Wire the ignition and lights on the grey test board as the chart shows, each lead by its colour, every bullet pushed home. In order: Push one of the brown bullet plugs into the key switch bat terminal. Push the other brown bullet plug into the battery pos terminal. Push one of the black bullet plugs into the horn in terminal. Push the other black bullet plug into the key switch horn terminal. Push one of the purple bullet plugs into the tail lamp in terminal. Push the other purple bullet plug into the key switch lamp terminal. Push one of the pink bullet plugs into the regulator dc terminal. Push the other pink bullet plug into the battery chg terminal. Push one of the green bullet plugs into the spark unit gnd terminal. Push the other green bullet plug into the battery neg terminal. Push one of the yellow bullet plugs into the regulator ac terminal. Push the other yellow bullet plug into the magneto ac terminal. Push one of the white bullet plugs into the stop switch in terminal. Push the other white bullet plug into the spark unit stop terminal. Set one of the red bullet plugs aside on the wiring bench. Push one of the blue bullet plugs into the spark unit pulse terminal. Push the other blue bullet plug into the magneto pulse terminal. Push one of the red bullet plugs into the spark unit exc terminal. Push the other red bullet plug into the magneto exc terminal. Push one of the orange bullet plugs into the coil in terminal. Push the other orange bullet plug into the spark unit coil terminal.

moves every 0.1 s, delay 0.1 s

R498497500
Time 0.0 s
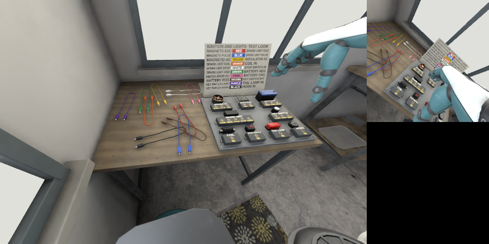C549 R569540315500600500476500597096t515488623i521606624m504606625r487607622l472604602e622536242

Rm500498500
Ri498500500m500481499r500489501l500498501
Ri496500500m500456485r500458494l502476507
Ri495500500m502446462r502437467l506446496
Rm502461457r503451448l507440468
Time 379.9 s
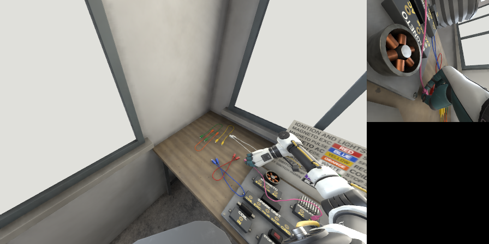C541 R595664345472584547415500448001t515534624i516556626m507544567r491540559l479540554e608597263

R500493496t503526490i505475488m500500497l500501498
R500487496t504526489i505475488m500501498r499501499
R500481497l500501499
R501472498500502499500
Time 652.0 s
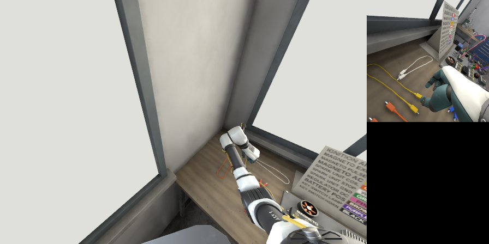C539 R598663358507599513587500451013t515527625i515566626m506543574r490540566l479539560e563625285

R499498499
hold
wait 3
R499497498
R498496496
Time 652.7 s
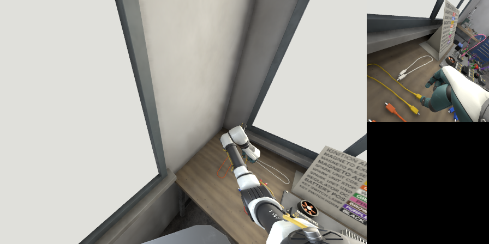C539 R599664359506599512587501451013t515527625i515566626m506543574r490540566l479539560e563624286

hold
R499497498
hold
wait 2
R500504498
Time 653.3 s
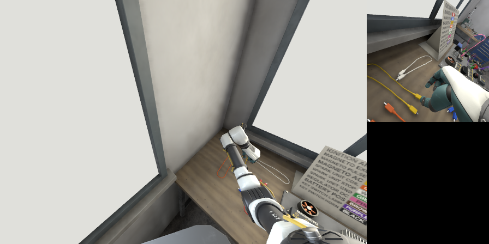C539 R599663358506599512587501451013t515527625i515566626m506543574r490540566l479539560e563625285

R500511497500501500500
R500523496500502500500
R501531496500503500500
R501535496500504500500
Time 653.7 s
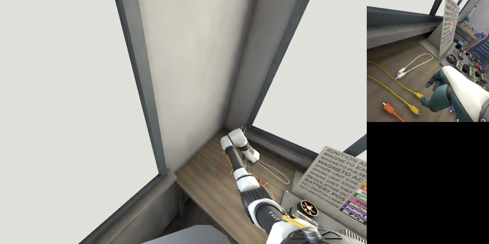C539 R599670358506599512586500449013t515527625i515566626m506543574r490540566l479539560e562625285

R501530496
R500521497
R500514498
R499507499
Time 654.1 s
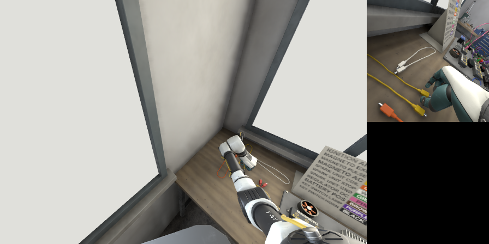C539 R600681356507599512585500447013t515527625i515566626m506543574r490540566l479539560e560626285

R499504499
hold
R500499499500501500500
hold
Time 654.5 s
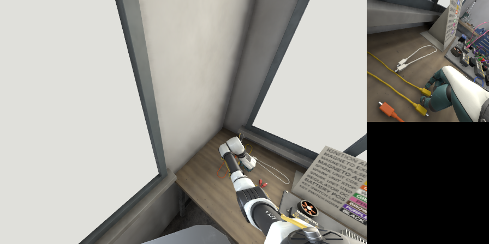C539 R600683357507599512585501447013t515527625i515566626m506543574r490540566l479539560e559626285

hold
hold
Rt500506500i500495500
hold
Rt500506500i500494500
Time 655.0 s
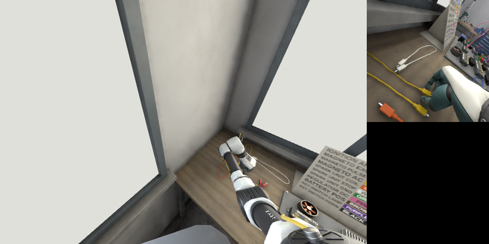C539 R600683357507599512584501446009t515530625i515564626m506543574r490540566l479539560e559626286

Rt500506500i500494500
Rt500505500i500494500
Rt500506500i501495500
Rt501505498i501495498
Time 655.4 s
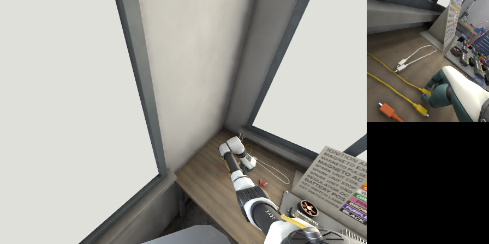C539 R600683357507599512584501446002t515534625i516559626m506543574r490540566l479539560e559625286

Rt501509496i502491496m500500497r500500497l500500498
R499499499t501511496i502489496l501500497
Rm500500497r500500497
Rm500500497r500500497l501500497
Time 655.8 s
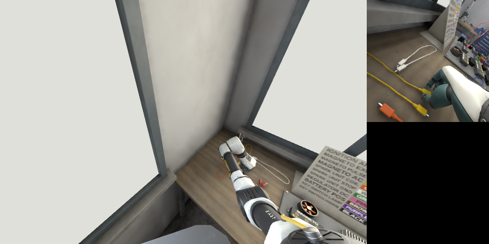C539 R600683356507599511584501446000t515535624i516558626m506544572r490540564l479539557e559626286

Ri501489496m501500497r500500497
hold
Rm500500497r500500497l500500498
hold
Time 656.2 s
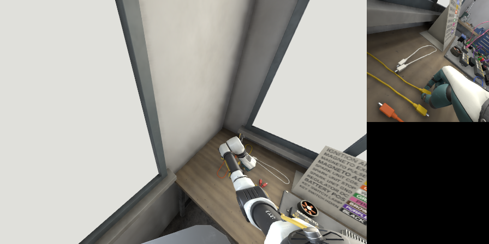C539 R600683357507599512584501446000t515535625i516557626m507544568r490540561l479539555e559626286

Rm500500497r500501497l500501498
R499498498499498501500
R499498497496495502500m500500497l500501499
R499498495492491504500
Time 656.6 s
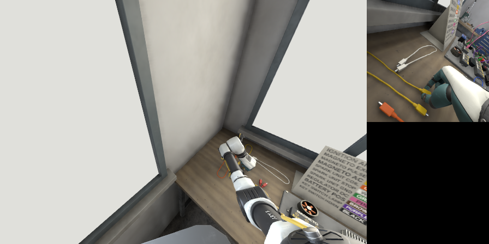C539 R599683356506599511585501447000t515535625i516557626m507544565r491541558l479540552e559626286

R498498494488488506500m500501498r499501499l500501499
R498498493486485506500
R497498492485484506500
R497499492484484505500r500501499l500501499
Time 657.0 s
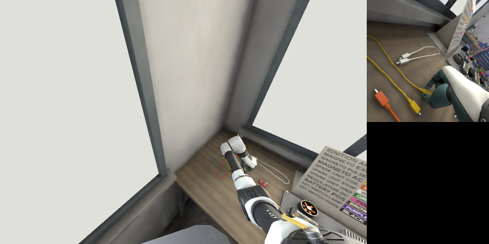C539 R599683354498600495593500463001t515535625i516557626m507545563r490542557l478541552e560625286

R497499492483484505500
R496499493483484504500
R496499493483484503500
R495500493483484502500
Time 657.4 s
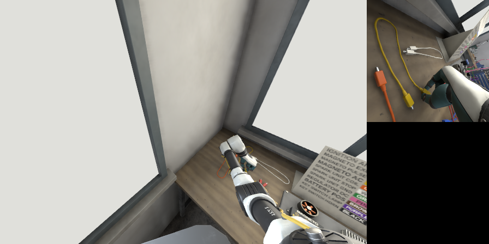C539 R598683350495596472599500484001t515535625i516557626m507545563r490542556l478542551e559623289

R495500492483484501500
R495500492483484500500
R495500492483484499500
R495500492484484498500
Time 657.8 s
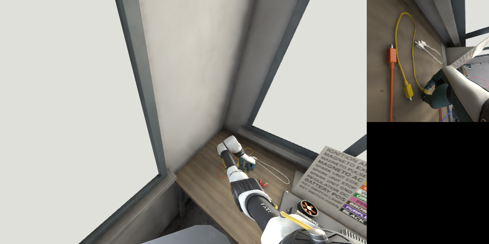C539 R596683347502586450600501505001t515535625i516557625m507545563r490542556l478542551e555622292

R495500492485486497500
R495500493489489497500
R497499495493493498500
R498499497496496499500
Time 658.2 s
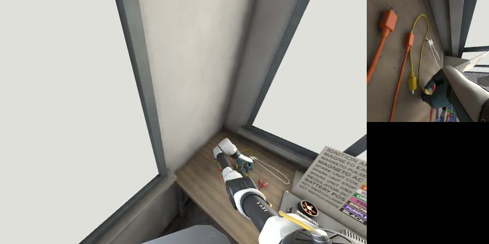C539 R595683344515576436597500523001t515535625i516557626m507545563r490542556l478542551e551622293

hold
hold
hold
hold
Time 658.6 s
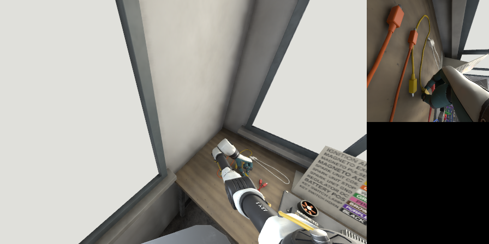C539 R595683344516574435597500525001t515535625i516557626m507545563r490542556l478542551e550622293

hold
R500498498
hold
hold
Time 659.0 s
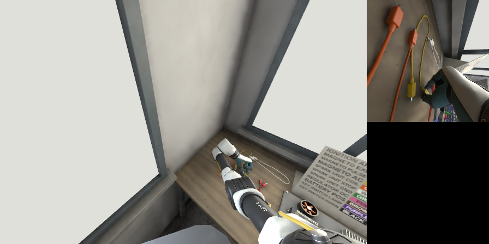C539 R595683344516574435597500525001t515535625i516557626m507545563r490542556l478542551e550622293

hold
hold
hold
hold
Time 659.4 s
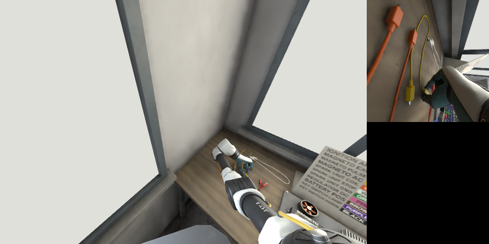C539 R595683344516574435597500525001t515535625i516557626m507545563r490542556l478542551e550622293

Rt501506498i501495498
Rt501500500i500499500
R499499498t500498500i500502500
Rt500497500i500502500
R499498498
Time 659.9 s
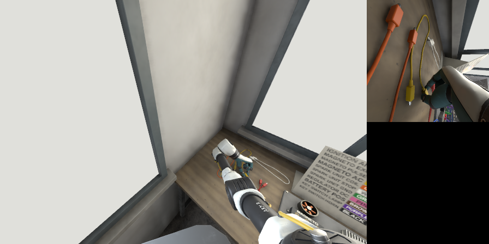C539 R595684344516574435597500525004t516533625i516559626m507545563r490542556l478542551e550622293

hold
hold
hold
hold
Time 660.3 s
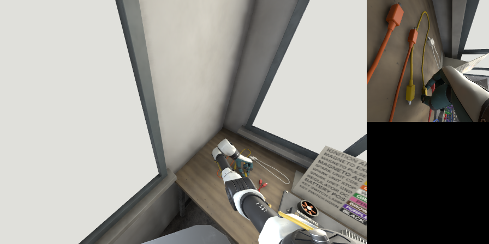C539 R595683343516574435597500525006t515531625i516560626m507545563r490542556l478542551e550622293

Rt499507500i500494500m499499511r500498510l501497509
hold
Rt500503499i500497499
Rt501507497i501493497m500500502r500500501l500500501
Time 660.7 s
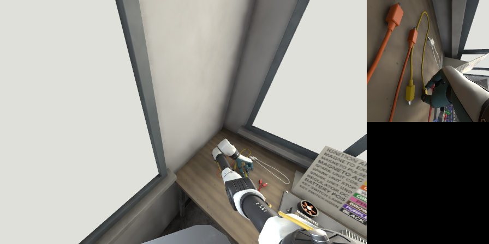C539 R595683343516574435597500525003t514534626i516559627m506544573r490540565l479539559e550622293

Rt502512495i502488495m501500497r500500497l500500498
Rt502516495i502486495l501500497
Rm500500497r500500497
Rm500500497r500500497l501501497
